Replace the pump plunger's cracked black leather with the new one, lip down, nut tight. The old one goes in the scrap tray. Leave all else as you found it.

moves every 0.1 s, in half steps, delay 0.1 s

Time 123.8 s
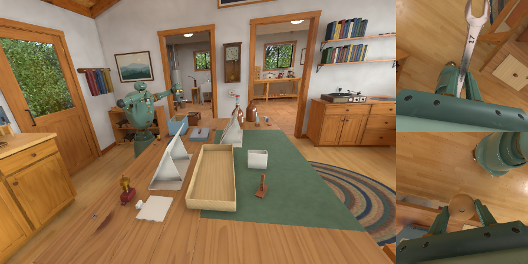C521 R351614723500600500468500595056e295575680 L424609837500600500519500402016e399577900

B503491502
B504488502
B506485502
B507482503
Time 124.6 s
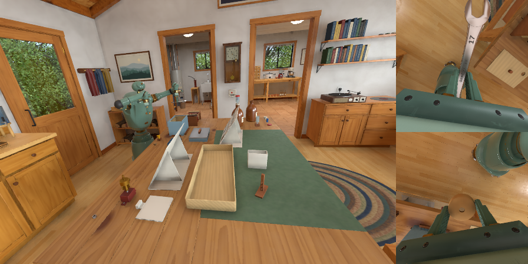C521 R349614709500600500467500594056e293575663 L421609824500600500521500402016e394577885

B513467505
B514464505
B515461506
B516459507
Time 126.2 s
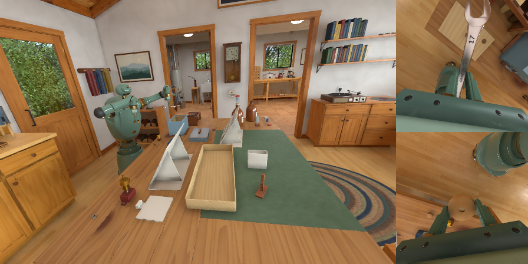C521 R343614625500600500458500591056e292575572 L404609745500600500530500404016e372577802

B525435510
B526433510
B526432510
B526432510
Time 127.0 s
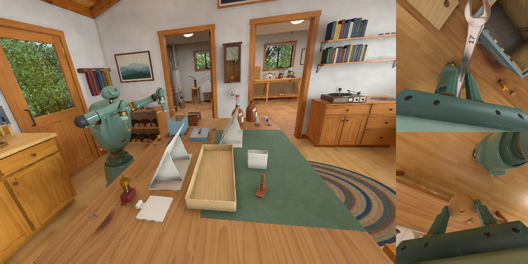C521 R344614565500600500453500588056e297575509 L397608690500600500536500407016e361577744

B527431511
B526430511
B526430511
B527431510
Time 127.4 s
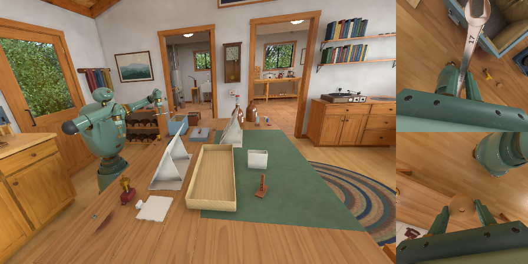C521 R346614535500600500450500586056e301575477 L395609661500600500539500408016e357577714

B526432510
B526433511
B526433510
B525434510
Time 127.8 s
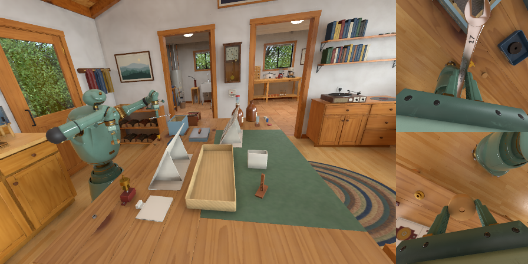C521 R349614505500600501447500585056e305575446 L394608633500600500542500409016e355577685

B524436510
B524437509
B524438509
B523440510
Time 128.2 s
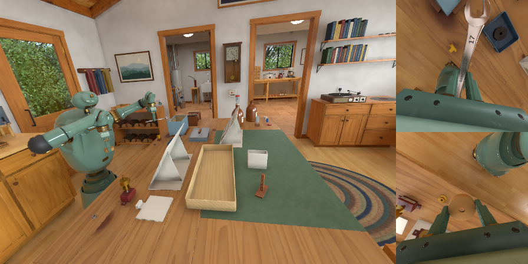C521 R353614477500600500445500583056e311575417 L393609606500600500544500410016e353577657

B522441509
B522443508
B521445508
B520447508
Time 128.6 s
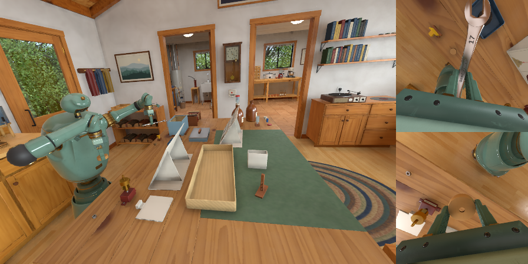C521 R357614452500600501442500582056e316575391 L394608582500600500547500412016e352577632

B519450508
B518452508
B518454507
B517456506
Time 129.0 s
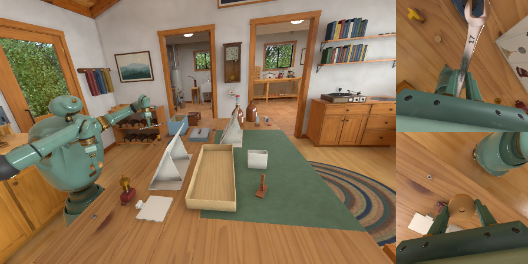C521 R361614430500600501440500580056e321575369 L395609561500600500549500413016e351577611

B515459506
B514462506
B514464506
B513467505
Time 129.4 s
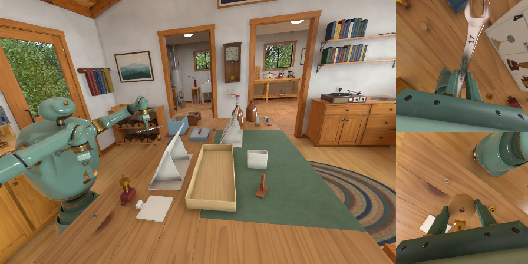C521 R364614413500600501439500579056e326575352 L396608545500600500551500414016e351577594

B511470504
B510473504
B509476504
B508479504
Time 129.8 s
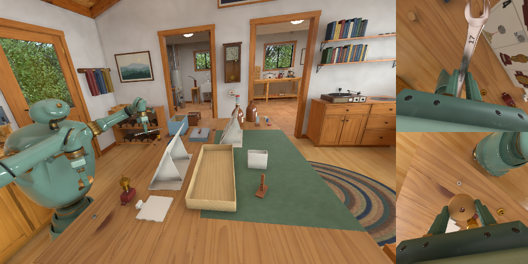C521 R367614401500600501438500578056e329575340 L397608533500600500552500414016e351577583

B507482503
B506485502
B504488502
B503491501
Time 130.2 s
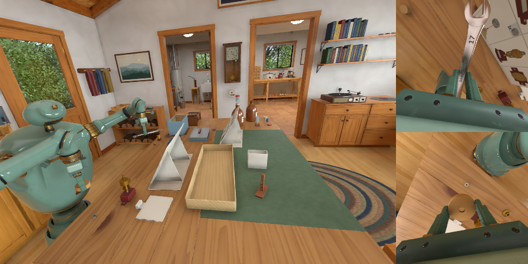C521 R369614393500600501437500578056e331575333 L397609526500600500553500415016e352577576

B502494500
hold
hold
hold
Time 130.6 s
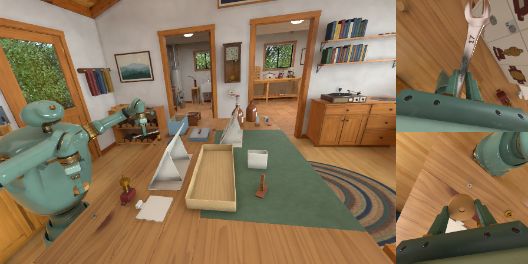C521 R369614391500600501437500578056e332575331 L397609523500600500553500415016e352577574

R517504530
R537510561
R549512585
R555512593
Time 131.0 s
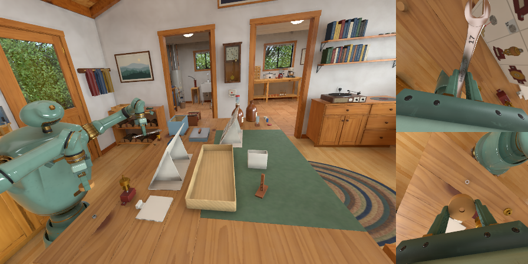C521 R375615400499600500437499578056e342575341 L397609524500600500553500415016e352577574

R554514595
R551514592501500498500
R545510579
R535508560
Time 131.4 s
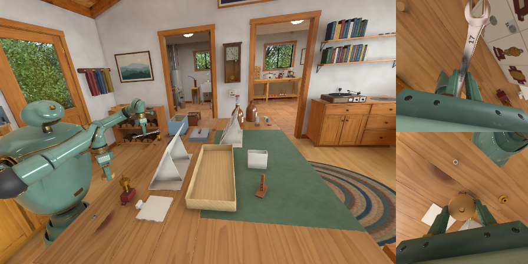C521 R387618420499600500437500578056e354576359 L398609524500600500553500415016e352577574

R518504532
R505500510
hold
hold
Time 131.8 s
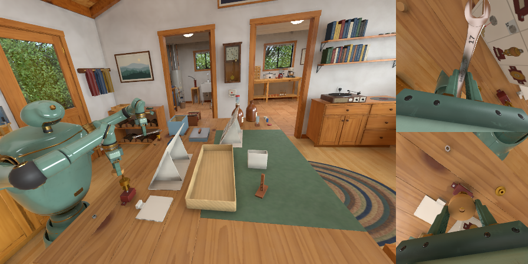C521 R391619426500600500437500578056e356577364 L397609524500600500553500415016e352577574

hold
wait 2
R497496501
hold
hold
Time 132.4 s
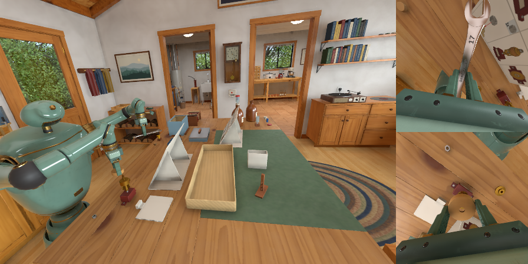C521 R391619426500600500437500578056e356576364 L397609524500600500553500415016e352577574

R500500500
hold
R505506504
R513520511
R516530515
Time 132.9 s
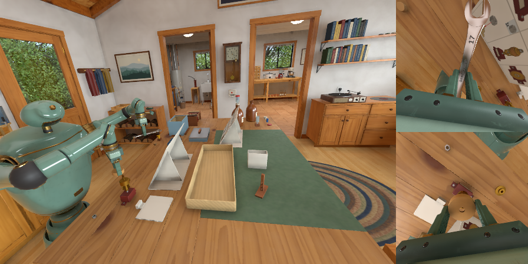C521 R392620427500600500437500578056e357578365 L397608524500600500553500415016e352577574

R512532509
R505526504
R502518501
R500512500
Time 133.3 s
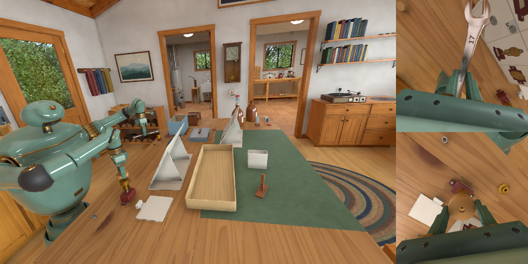C521 R394627429500600500437500578056e358583367 L397609524500600500553500415016e352577574

R498512499
R498508499
hold
hold
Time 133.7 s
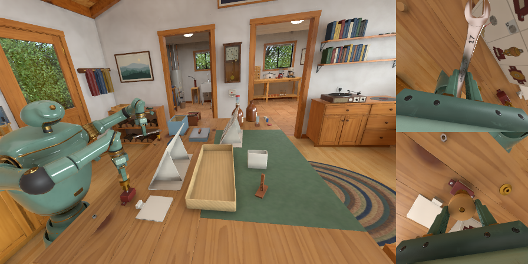C521 R394629428500600500437500578056e358584366 L397609524500600500553500415016e352577574

R497516501
R498530499
R498530499
R500520500
